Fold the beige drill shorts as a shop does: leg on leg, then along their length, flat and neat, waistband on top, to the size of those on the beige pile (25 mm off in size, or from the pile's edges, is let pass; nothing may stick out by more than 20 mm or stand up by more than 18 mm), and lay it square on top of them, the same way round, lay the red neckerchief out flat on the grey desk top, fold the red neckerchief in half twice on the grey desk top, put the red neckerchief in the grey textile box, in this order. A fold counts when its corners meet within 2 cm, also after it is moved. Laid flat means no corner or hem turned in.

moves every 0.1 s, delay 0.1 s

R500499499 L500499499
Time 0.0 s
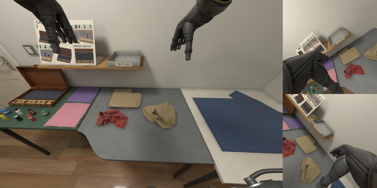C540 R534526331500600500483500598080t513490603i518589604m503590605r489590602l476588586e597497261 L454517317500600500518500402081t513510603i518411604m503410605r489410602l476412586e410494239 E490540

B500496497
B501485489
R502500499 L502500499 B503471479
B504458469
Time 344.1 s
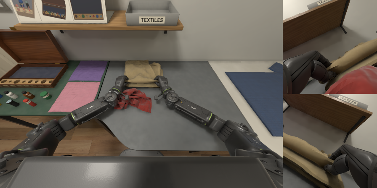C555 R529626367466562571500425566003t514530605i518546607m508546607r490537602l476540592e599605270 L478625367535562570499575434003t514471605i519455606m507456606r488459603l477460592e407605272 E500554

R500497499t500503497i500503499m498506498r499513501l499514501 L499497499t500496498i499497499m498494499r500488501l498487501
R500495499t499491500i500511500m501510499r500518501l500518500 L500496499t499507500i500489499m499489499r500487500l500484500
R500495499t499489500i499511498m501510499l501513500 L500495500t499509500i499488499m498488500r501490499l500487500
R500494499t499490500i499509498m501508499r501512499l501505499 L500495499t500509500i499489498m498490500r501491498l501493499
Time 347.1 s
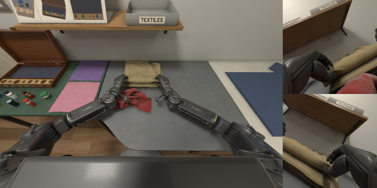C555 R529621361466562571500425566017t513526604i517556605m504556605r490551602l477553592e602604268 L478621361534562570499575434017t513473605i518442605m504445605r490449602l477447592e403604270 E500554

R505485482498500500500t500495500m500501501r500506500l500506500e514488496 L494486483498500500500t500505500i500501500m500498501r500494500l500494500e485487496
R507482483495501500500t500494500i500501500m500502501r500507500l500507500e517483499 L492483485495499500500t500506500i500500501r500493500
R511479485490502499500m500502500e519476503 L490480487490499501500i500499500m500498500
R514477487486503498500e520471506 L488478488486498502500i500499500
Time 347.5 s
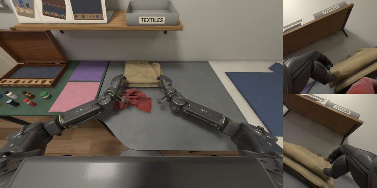C555 R531616355467565569501428569022t513522604i517557605m504557606r490557602l476559592e607600266 L475616356534565568500572431022t512478605i518442606m504443605r490443602l477442592e398600268 E500554

R515477491484502497500 L487477490484499503500l500499500
R515478495483501497500 L487477492483499503500
R516479500484501497500 L487479496484500504500
R516480502485500496500 L488481499485500505500i500501500
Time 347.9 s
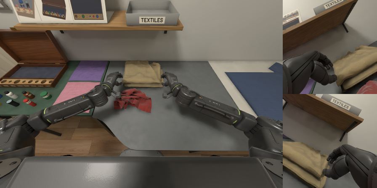C555 R537608352471578556501442581024t513521604i517557605m504558605r490558603l476560592e614589268 L471608352531578555499558419024t512479604i518442605m504443605r490442602l477441592e392589270 E500554

R517481504486499495500 L488482502486501505500
R517482506487499494500 L488482505487501506500
R517484507488499494500 L488484507488501506500
R517485508489498494500 L489485509489502506500
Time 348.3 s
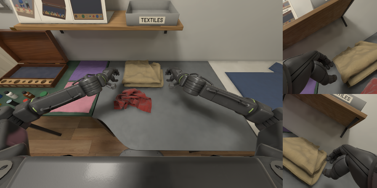C555 R543602353476588542497457590024t513521604i517557605m504558605r490558603l476560592e617579271 L466603353525588541495543410024t512479604i518443605m504442605r490442602l477440592e389580274 E500554

R517487508489498494500 L489487510489502506500
R515488508491498494500 L491488510491502506500
R510492506494498496500 L494492507494501504500
R505496503497499498500
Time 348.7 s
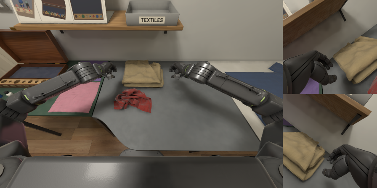C555 R549598356481594530492468595024t513521604i517557605m504558605r490558603l476560592e619572274 L462598356519594529490531406024t512479604i518443605m504442605r490442602l477440592e389574278 E500554

L499498500
hold
hold
Ri500501500
Rt512504500i501511501m500504502r500501500
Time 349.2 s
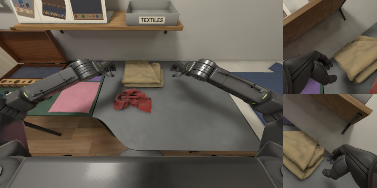C555 R550598356482594528491470595024t513521604i517557605m504558605r490558603l476560592e619571274 L462598357518594528490530405024t512479604i518443605m504442605r490442602l477440592e389573279 E500554

Rt533521493i502530497m500519504r499510502l499503500
Rt541537481i503547487m500548497r498528501l495516498
Rt529548468i504545480m500558484r497549489l493528492
Rt501549463i503529482m500545479r497546482l492534484
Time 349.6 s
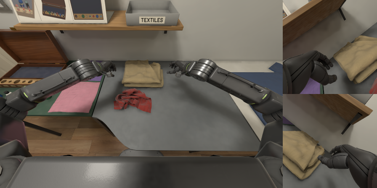C555 R549598356482594528491470595037t557555587i521604595m503604604r487589603l472576590e619571274 L462598357518594528490530405024t512479604i518443605m504442605r490442602l477440592e389573279 E500554

Rt491532475i502514488m500520487l496523486
Ri501507493m500509492l498512491
Rt494504498i500504496m500505495r499508492l499506494
Rt496501501l499504495 Lt501500500i500499500
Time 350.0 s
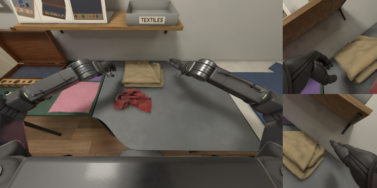C555 R549598356482594528491470595024t549586562i523619583m503627588r485617587l467600575e619571274 L462598357518594528490530405024t512479604i518443605m504442605r490442602l477440592e389573279 E500554

Rt498501501 Lt513495500i500489501m500496502r500499500
Rt499500500r500501499 Lt533480494i502468497m499481504r499490502l499496500
Rm500500499 Lt541464481i504449485m499454498r497467499l496487499
Rt496502499 Lt529453468i504453478m500442485r497454491l492469490
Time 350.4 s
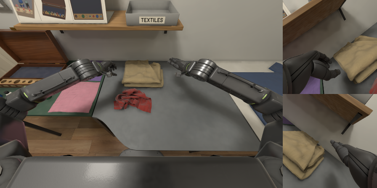C555 R549598356482594528491470595025t548586563i522620582m503629586r485622582l467603571e619571274 L462598357518594528490530405034t545461599i520410603m503420609r489428604l475435592e389573279 E500554

Rt499501500 Lt502451463i503472481m501454479r497451478l492465483
Rt497502500 Lt489467475i501488488m501479486
Rt499500500 Lt490486489i500495494m500492493r499486488l498489491
Rt501500500 Lt493497499i500497497m500495495r499496496l499494494
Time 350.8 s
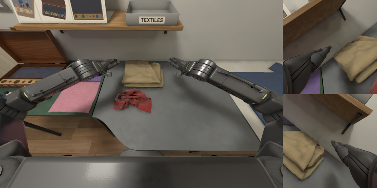C555 R549598356482594528491470595023t544588563i522620582m503629585r485622582l467603571e619571274 L462598357518594528490530405024t551415563i522381583m504376591r486381584l468401577e389573279 E500554

R499500500t503499500 L500500500t497499500
R497503504501501499500 L503504506500500501500
R495508509 L506508513501499502500m500499499
R492511514501502498500 L509512520501498502500
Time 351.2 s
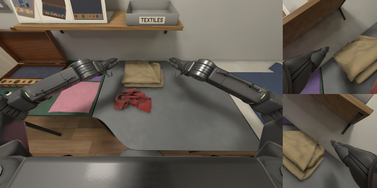C555 R549598357483594529492470595024t547587563i522620582m503629585r485622582l467603571e618572275 L462599358518594528490530405025t547413563i522379581m504371586r485378582l467397572e390573279 E500554

R491513517502502498500 L511513523502498502500
R490514518502502498500 L512514525502498502500
R490516518502503498500e484509516 L512514526502498502500m500500499e521508519
R489516519502503497500 L513516527502497502500e523508519
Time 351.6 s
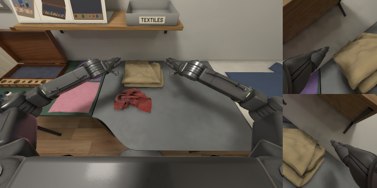C555 R546603363486594530493468595024t547587562i522620582m503629585r485622582l467603571e614575279 L466604367515594530491531405025t546413563i522379581m504371586r485378582l467397572e396577285 E500554

R489516521503503497500 L513516528503497502500m500500499
R488517522503503497500 L514517529503497503500
R488517522503503497500 L514518530503497503500
R488518522 L514518530503497503500m500500501
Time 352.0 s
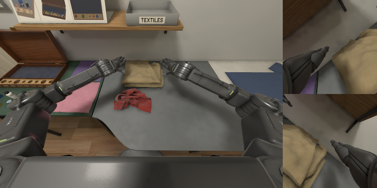C555 R542610372491594534496466594024t547587562i522620582m503629585r485622582l467603571e605580286 L471611378510594533494533406025t546413563i522379581m504371585r485378582l467397572e407580293 E500554

R488518522502503497500 L514518530503497502500
R488517521503503497500 L514517530503497502500
R488516521503503497500 L514517529503497503500
R489516520503503498500 L513516528503497503500
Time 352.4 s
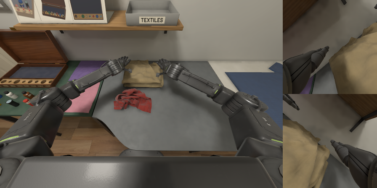C555 R538616379494593536497464593024t547587562i522620582m503629585r485622582l467603571e599583290 L475616388507593535496536407025t546413563i522379581m504371586r485378582l467397572e415583297 E500554

R489516520502503498500 L513516527503497503500
R490515519502502498500 L512515526e535500514
R490514518502502498500 L512514525502498502500
R491512516502502498500 L511512523502498502500
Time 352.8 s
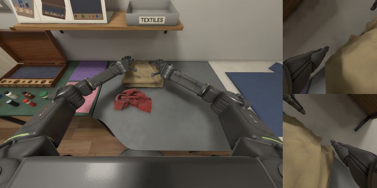C555 R535622387498593538499462593024t547587562i522620582m503629585r485622582l467603571e590586294 L480622398503593537498538407025t546413563i522379581m504371586r485378582l467397572e427584302 E500554

R492511514502502498500 L509511520502498502500
R495507509 L506507512
L503503505
L501500500501499500500
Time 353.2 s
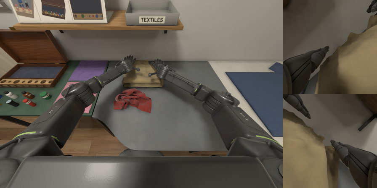C555 R532626392500592539500461592024t547587562i522620582m503629585r485622582l467603571e583588297 L483626405500592539499539408025t546413563i522379581m504371586r485378582l467397572e438584305 E500554

L499499499
hold
hold
R500502499 L500502499
R500504499 L500504499
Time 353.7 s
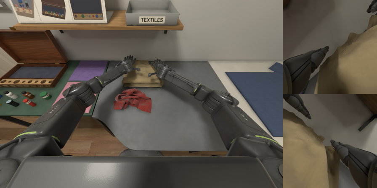C555 R532626392500592539500461592024t547587562i522620582m503629585r485622582l467603571e583588297 L483626405500592539499539408025t546413563i522379581m504371586r485378582l467397572e439584305 E500554

R500506499 L500506498
R500506499 L500506498
R500506499 L500506498
R499506499 L500506499
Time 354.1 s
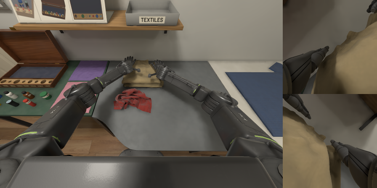C555 R532628392500592539500461592024t547587562i522620582m503629585r485622582l467603571e583589297 L483628405500592539499539408025t546413563i522379581m504371586r485378582l467397572e439585304 E500554

R499506499 L500506499
R499506499e497500501 L500506499
R500506499 L500506499
R500506499 L499506499
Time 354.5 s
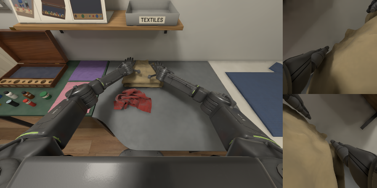C555 R532630392500592539500461592024t547587562i522620582m503629585r485622582l467603571e582590296 L483631405500592539499539408025t546413563i522379581m504371586r485378582l467397572e441586304 E500554

R500506499 L499506499
R500506499 L499506498
R500506499 L500506498
R500506499m500500501 L500506498
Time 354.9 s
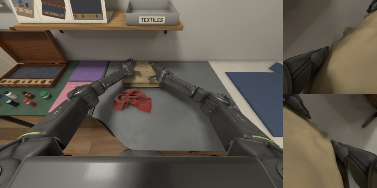C555 R532633392500592539500461592024t547587562i522620582m503629585r485622582l467603571e581591296 L483633405500592539499539408025t546413563i522379581m504371586r485378582l467397572e442587304 E500554

R500506499 L500506499
R500506499 L500506499
R500507499 L500506499
R500507499m500500499 L499506499
